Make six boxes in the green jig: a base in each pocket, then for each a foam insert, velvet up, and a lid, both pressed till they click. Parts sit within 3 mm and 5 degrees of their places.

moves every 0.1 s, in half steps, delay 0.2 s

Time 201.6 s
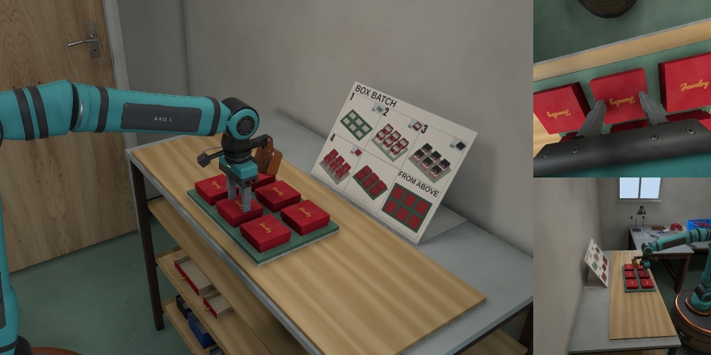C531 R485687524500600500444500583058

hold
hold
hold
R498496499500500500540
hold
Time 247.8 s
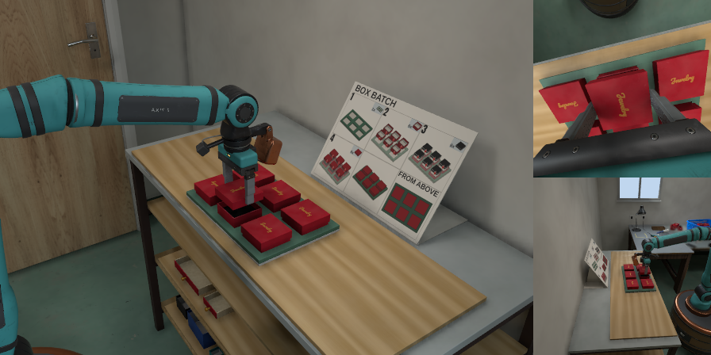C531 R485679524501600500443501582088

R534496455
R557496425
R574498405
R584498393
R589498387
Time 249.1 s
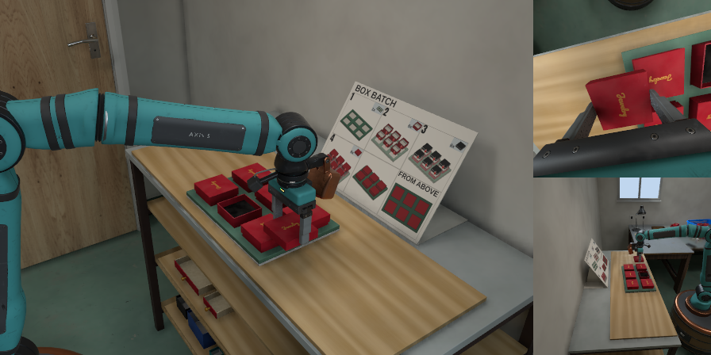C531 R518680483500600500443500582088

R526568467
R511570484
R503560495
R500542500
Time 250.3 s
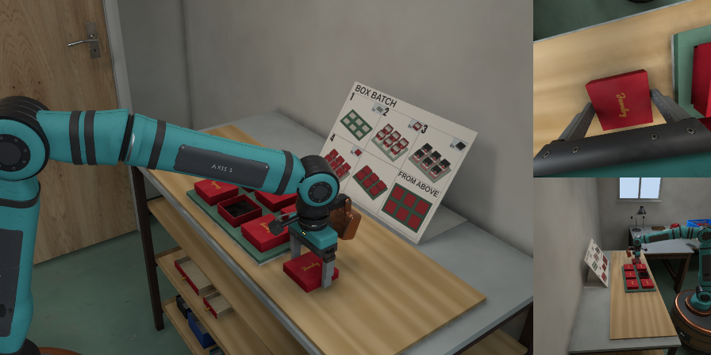C531 R527697472501600500443500582098

R499484502
R499464502
R494440505
R485422514
R470422533
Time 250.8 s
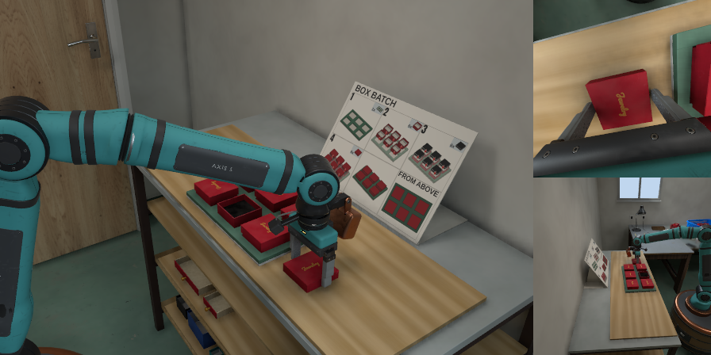C531 R527696472501600500443500582098

R455436554
R436458577
R420478598
R409488610
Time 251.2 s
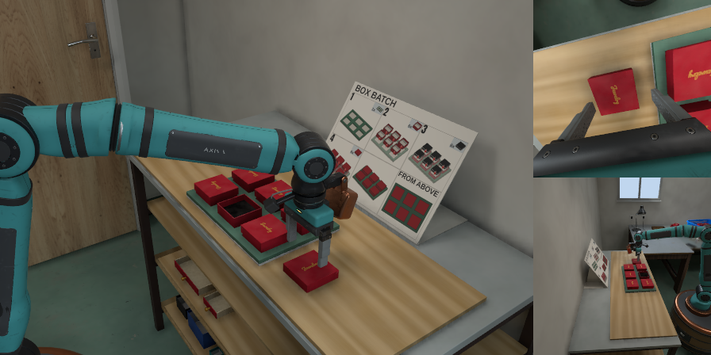C531 R524684476501600500443501582098

R404496613
R403496615
R403500615
R405500614
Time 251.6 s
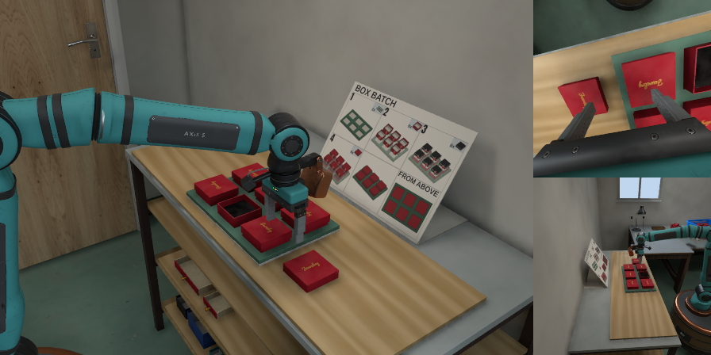C531 R511682492501600499443501582098

R409504610
R415510601
R421520592
R441522571
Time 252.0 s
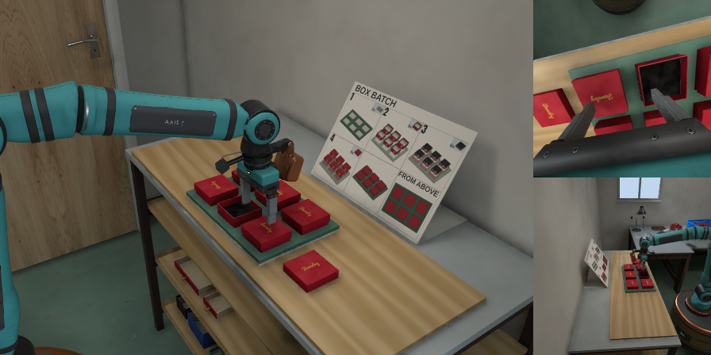C531 R496682510501600499443501582098

R465518544
hold
hold
hold
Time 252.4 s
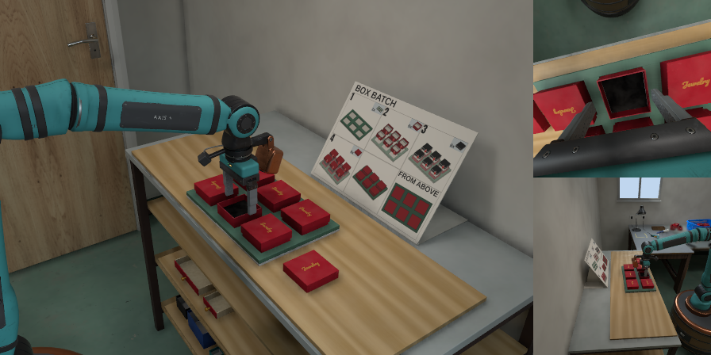C531 R486685523501600499443501582098

hold
R498498499502500501460
R498498499500500500460
R498498499500500500460
R498496499500500500472
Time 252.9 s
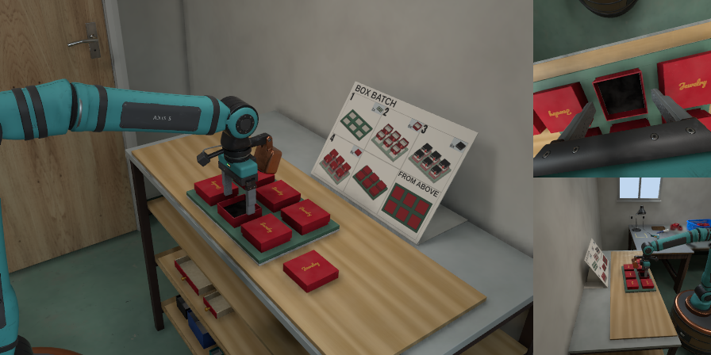C531 R485686524501600500443500582094

hold
hold
R498502499
R498508499
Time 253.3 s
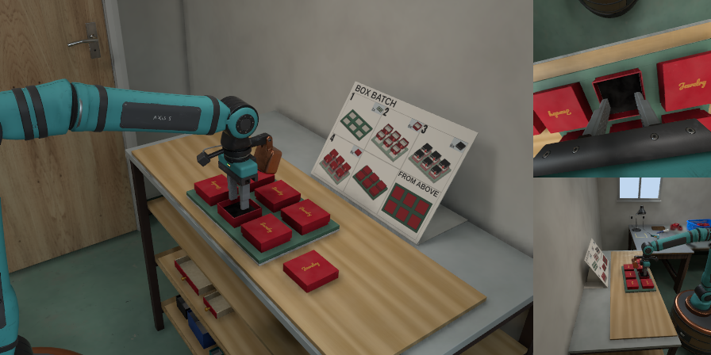C531 R485686524500600500443500582044

R498518499
R498530499
R498538499
R498540499
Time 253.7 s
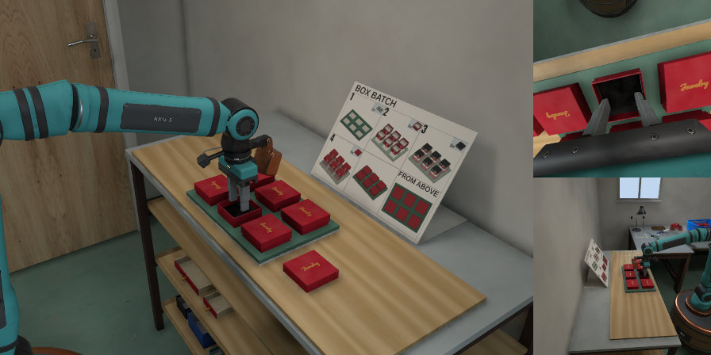C531 R485687524500600500443500582044

R498534499
R498530499
R500534500
hold
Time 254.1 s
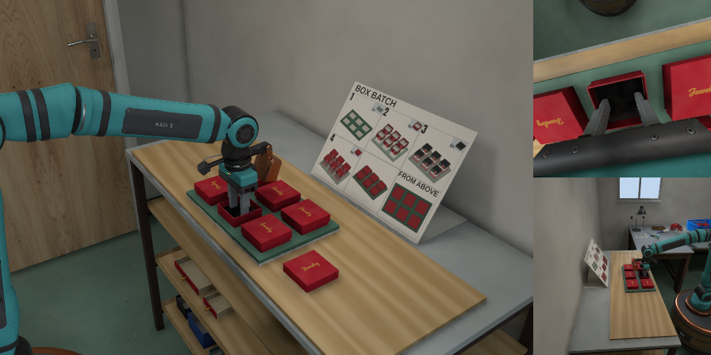C531 R485692524501600500443500582044

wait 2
R498514499
R498474499
R498456499
R498454499
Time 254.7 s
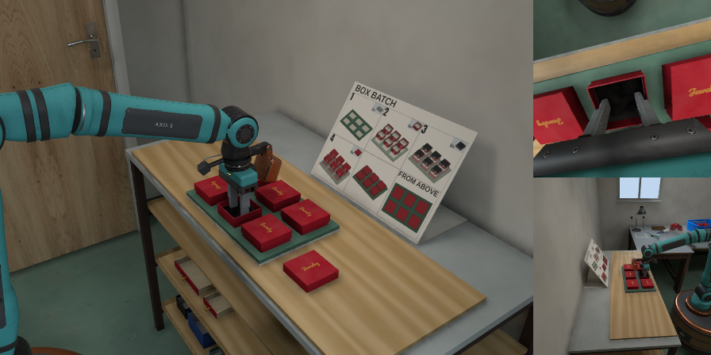C531 R485692524500600500443500582044

hold
R497486498
hold
hold
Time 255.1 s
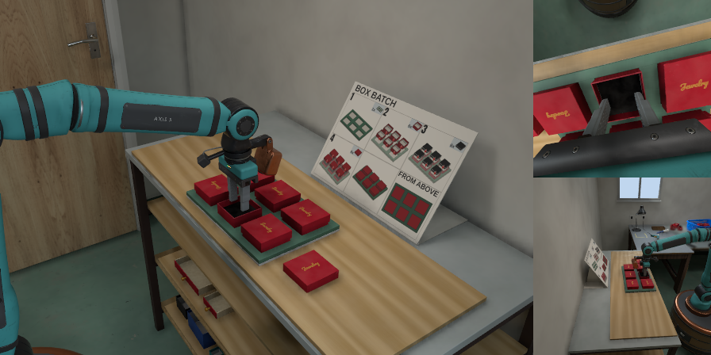C531 R485687524500600500443500582044

hold
R513480482500500500540
R529466462500500500540
R553460432500500500540
R569466412500500500533
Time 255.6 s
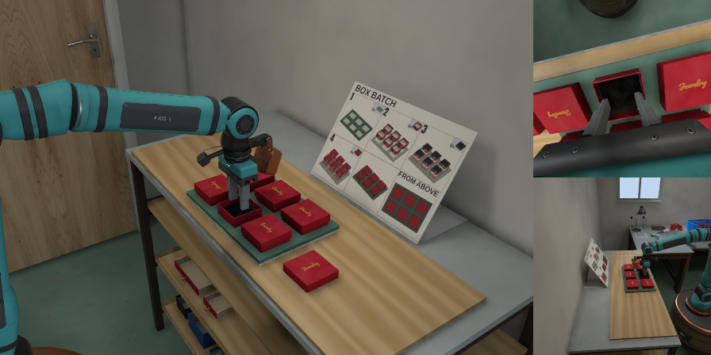C531 R485686523500600500443500582044

R581476398
R586484391
R587490390
R587492390
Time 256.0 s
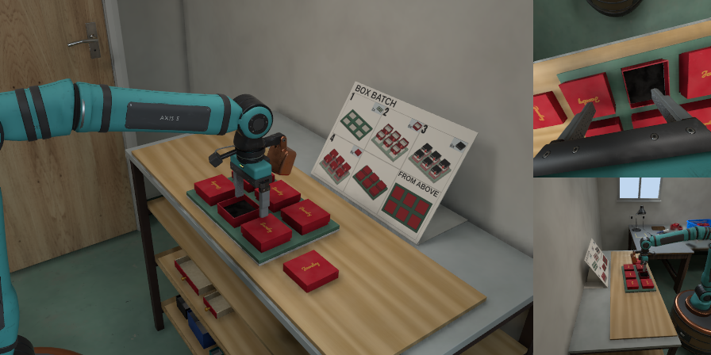C531 R495680512500600500443500582099

R587496390
R587500390
R587504390
R584508393
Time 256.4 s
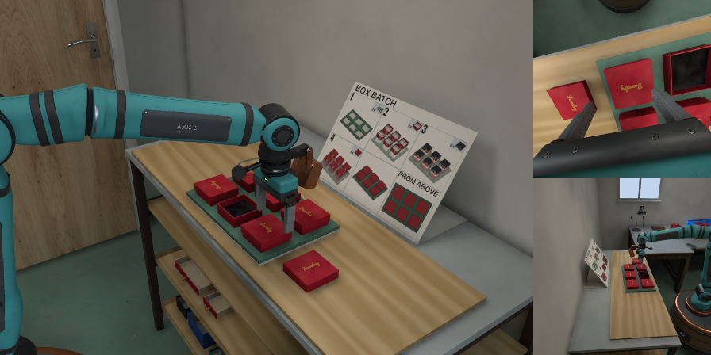C531 R507679496500600500443500582099

R572516407
R555520428
R533522457
R514520480
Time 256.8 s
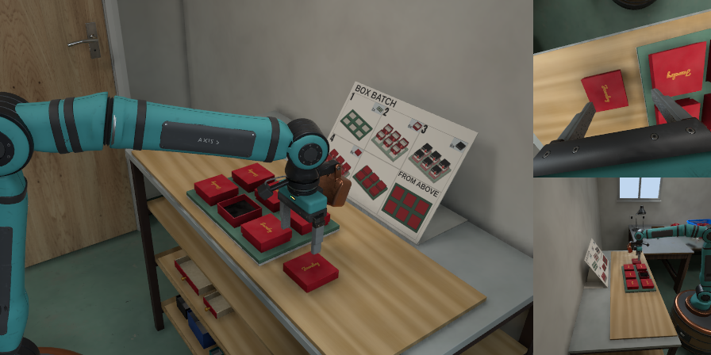C531 R523681477500600501443499582099

R505514493
hold
hold
hold
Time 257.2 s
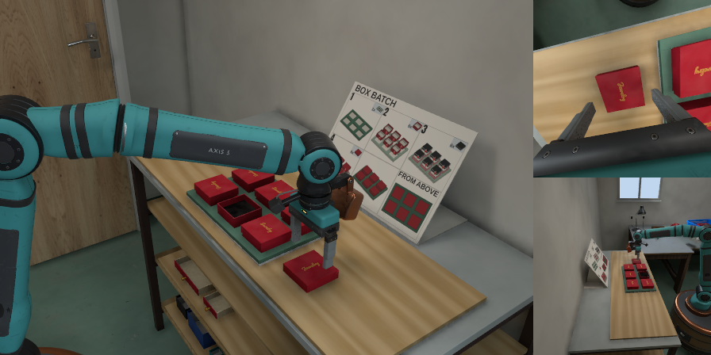C531 R527684472500600500443500582099

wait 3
R498496503
hold
hold
R497498500
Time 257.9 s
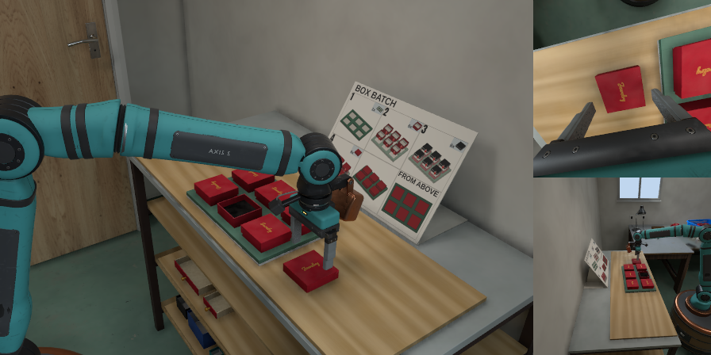C531 R527685472500600500443500582099

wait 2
R497516498
R497534498
R497552498
R498556499
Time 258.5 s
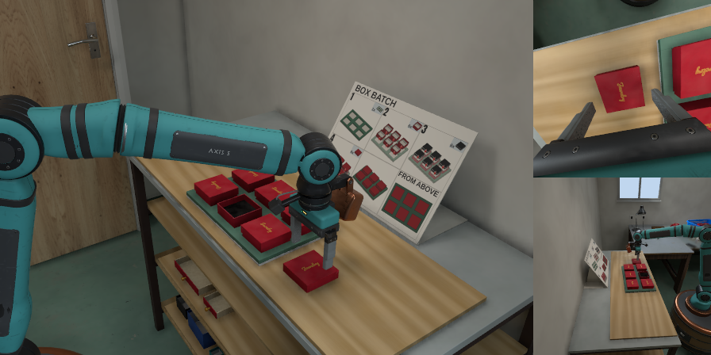C531 R527685472500600500443500582099

R497546500
R497534500
R497518500
hold
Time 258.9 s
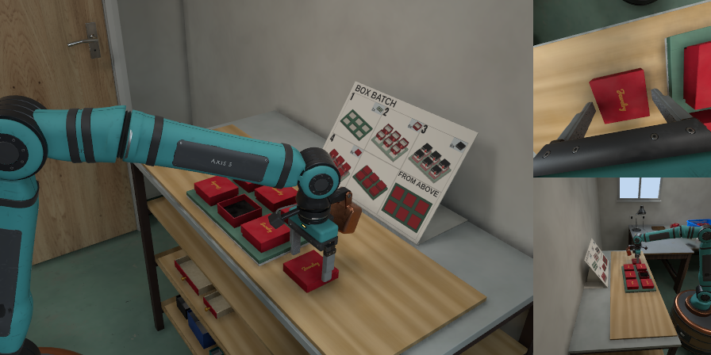C531 R527694472500600500443500582099

hold
hold
hold
R500496500500500500487
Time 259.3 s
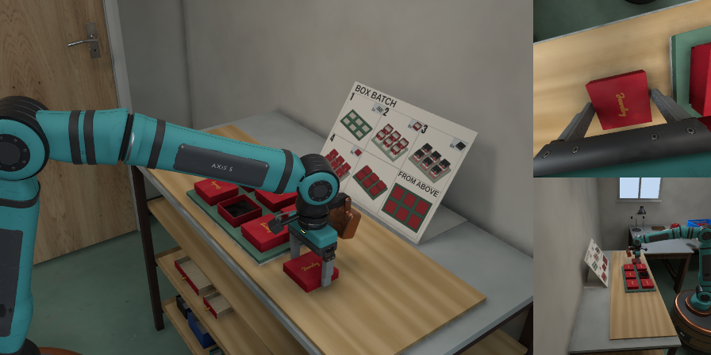C531 R527696472500600500443500582099

hold
hold
R497498500
R497482500
R497452500
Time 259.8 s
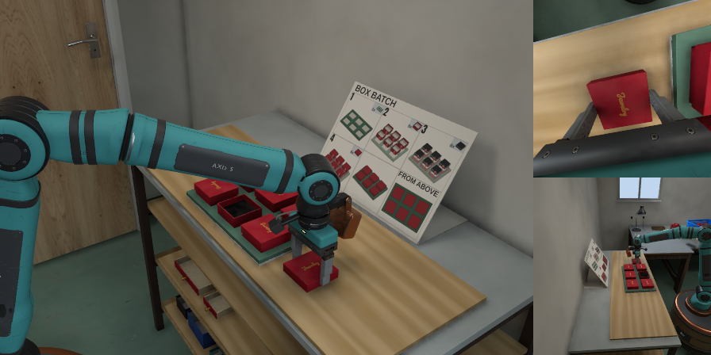C531 R527696472500600500443500582087

R491420509
R480400522
R460404547
R440426572
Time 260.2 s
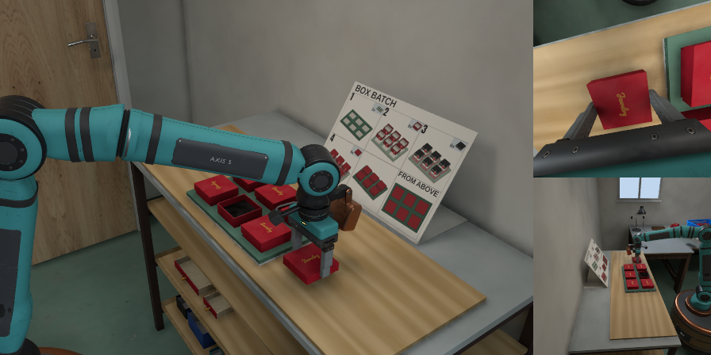C531 R527689472500600500443500582087

R422450594
R412468605
R409480610
R409486610
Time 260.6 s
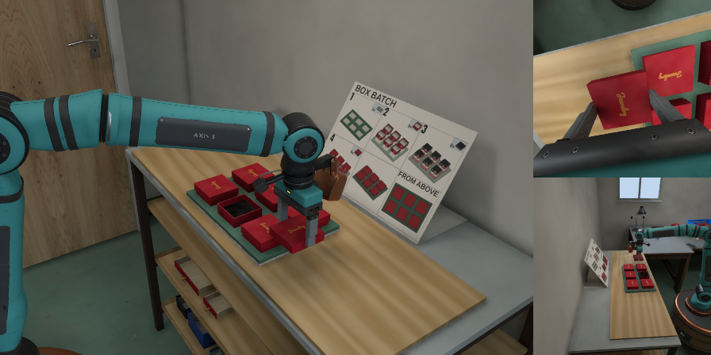C531 R519678481500600500443500582087

R409492610
R409494610
R409500610
R408504611
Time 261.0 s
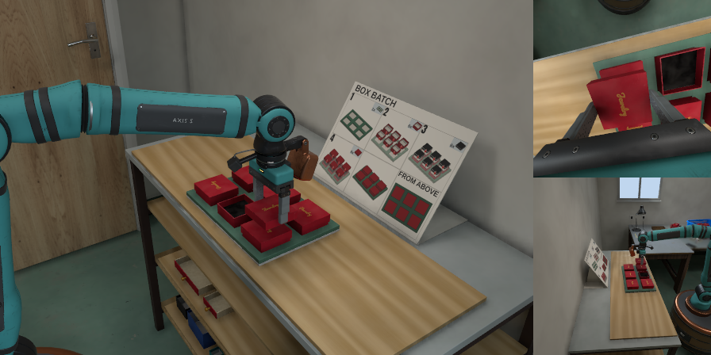C531 R505676499500600499443501582087

R416510600
R430518583
R453522557
R474522530
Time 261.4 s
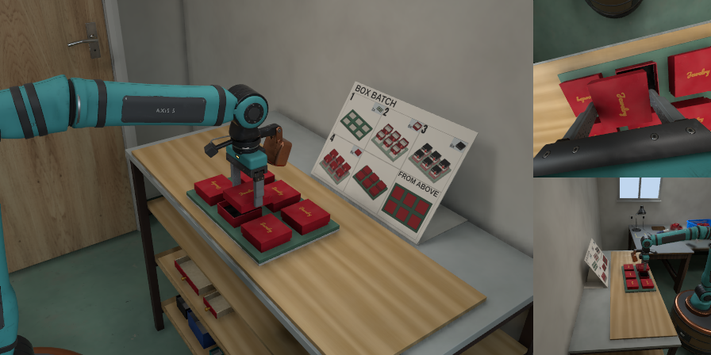C531 R489677518500600499443501582087

R489518512
hold
R498502499
hold
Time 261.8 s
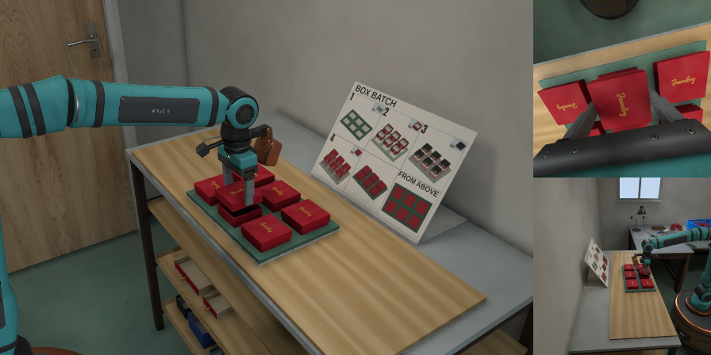C531 R485680524500600500443500582087

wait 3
R500498497
hold
hold
R500510497
R500524497500498500500
R501530498
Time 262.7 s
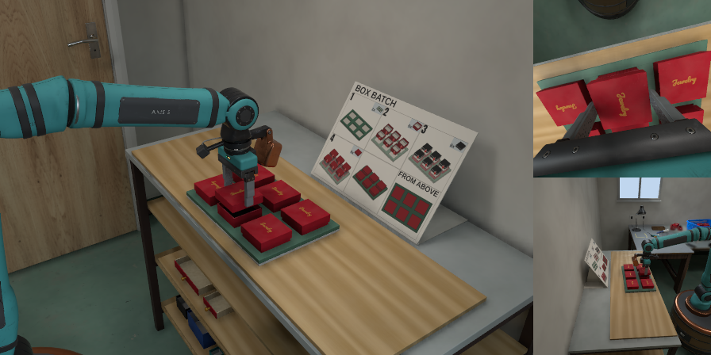C531 R485681524500600500443500582087

R500528497
R500524497
R498524499
R498526499
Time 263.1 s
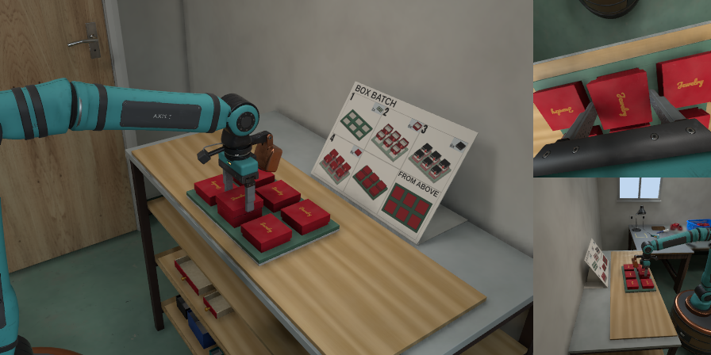C531 R485685523500600500442500581087

R498526499
R498516499
R500506497501500498500
hold
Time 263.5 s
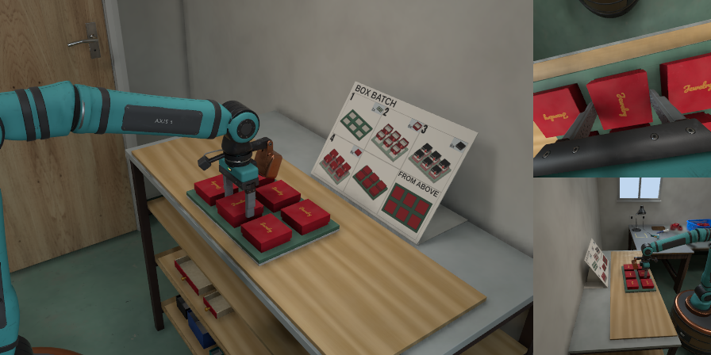C531 R485689523500600500442500581088

hold
R498500499
hold
R498500499500500500507
hold
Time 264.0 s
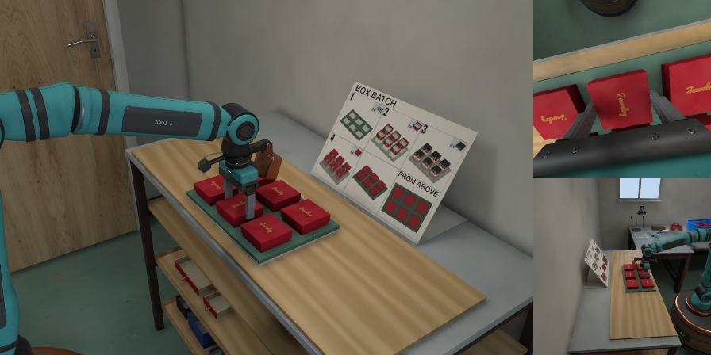C531 R485690523500600500442500581088

hold
hold
R498486499
R498468499
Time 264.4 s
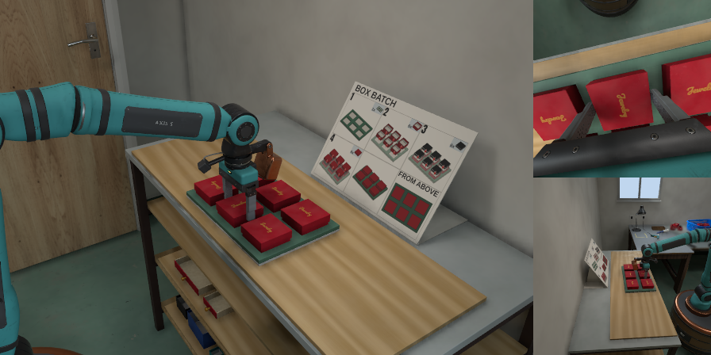C531 R485690523500600500442500581095

R498462499
R498470499
hold
hold
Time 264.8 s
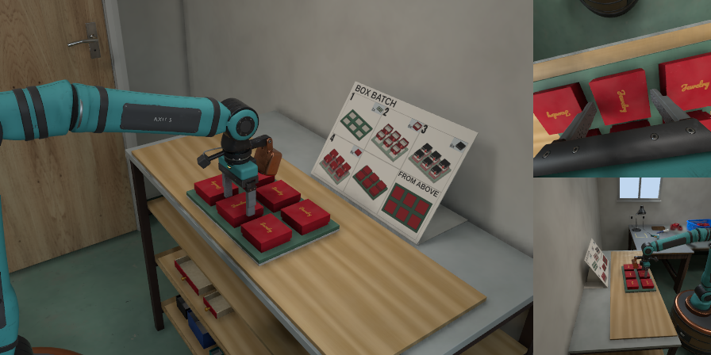C531 R485686523500600500442500581095

hold
R500496497500500500463
hold
hold
hold
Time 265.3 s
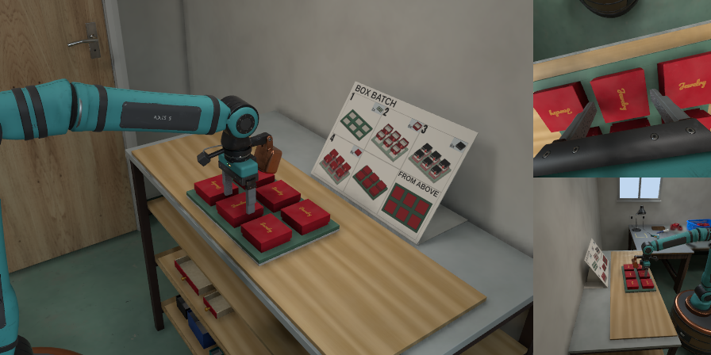C531 R485685523500600500442500581084

R498498499
R500502500
R499510502
R499518502
R498524499
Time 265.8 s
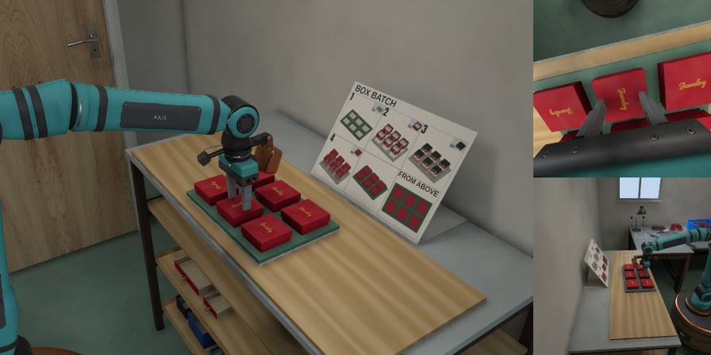C531 R485685523500600500442500581058

R498520499
R498514499502500501500
R498498499
R498482499
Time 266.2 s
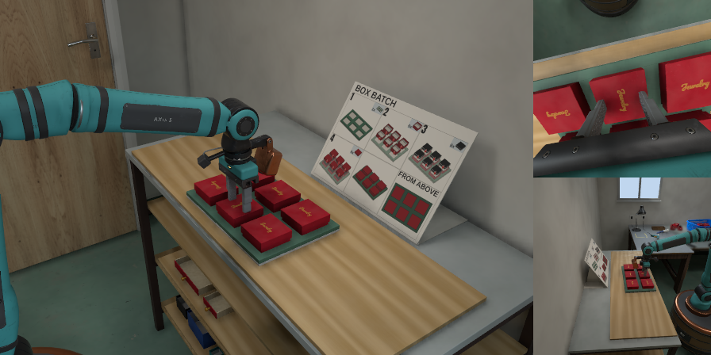C531 R485687524501600500442500581058

R498478499
hold
hold
hold
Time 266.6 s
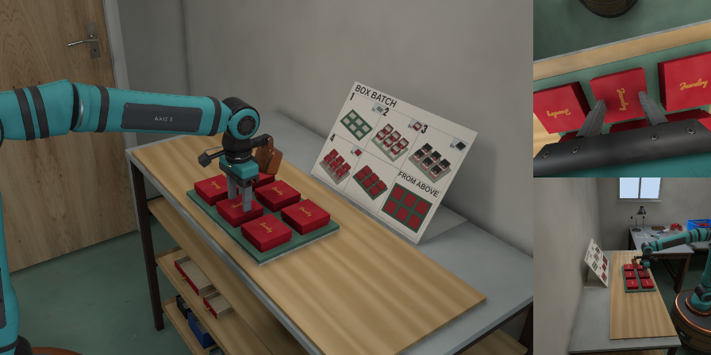C531 R486686524500600501442500581058

hold
R505468503500500500540
R511436508500500500540
R518398513500500500536
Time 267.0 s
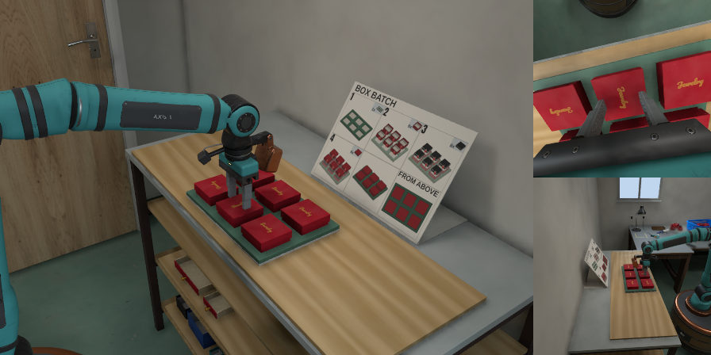C531 R485685524500600501442499581058

R524378515
R526366516
R527364517
R521380515
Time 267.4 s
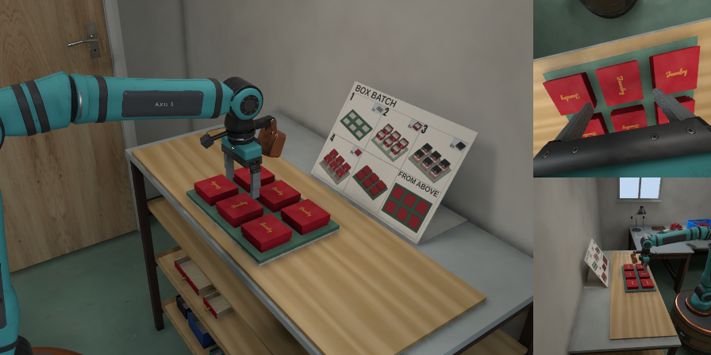C531 R488672525500600501442499581104

R516402512
R510438507
hold
hold
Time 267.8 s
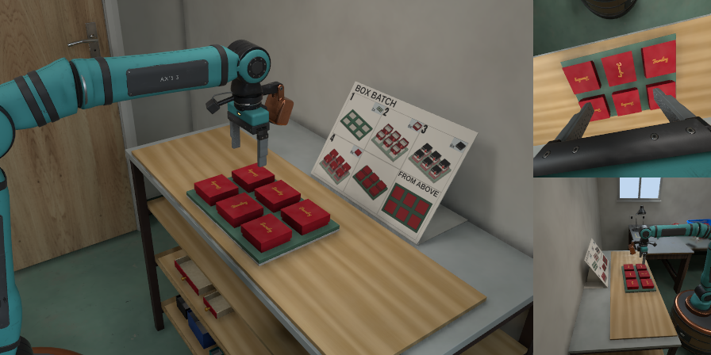C531 R492652528500600501442499581104

hold
hold
hold
hold
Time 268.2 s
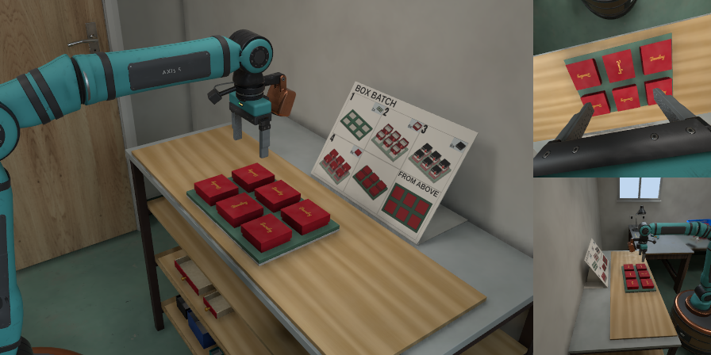C531 R493649529500600501442499581104

hold
hold
hold
hold
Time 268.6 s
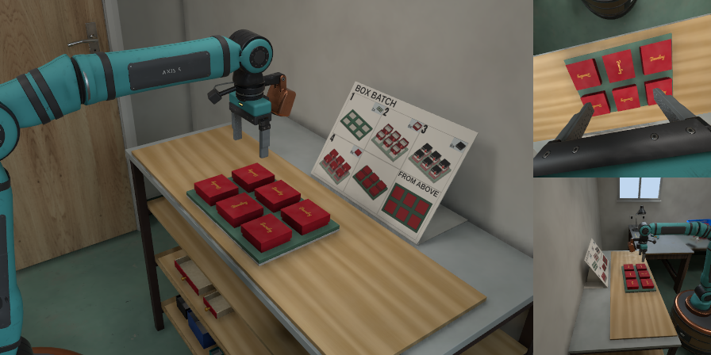C531 R493649529500600501442499581104

hold
hold
hold
hold
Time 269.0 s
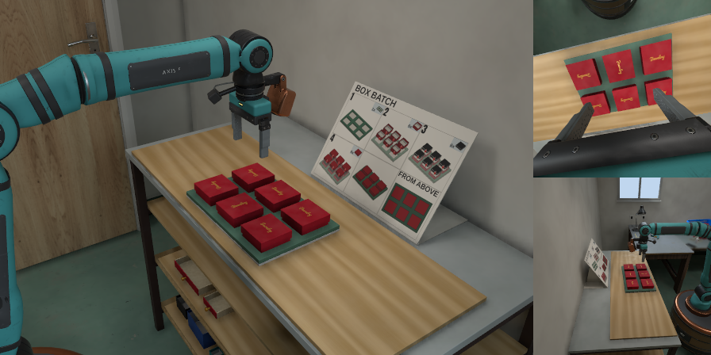C531 R493649529500600501442499581104

done
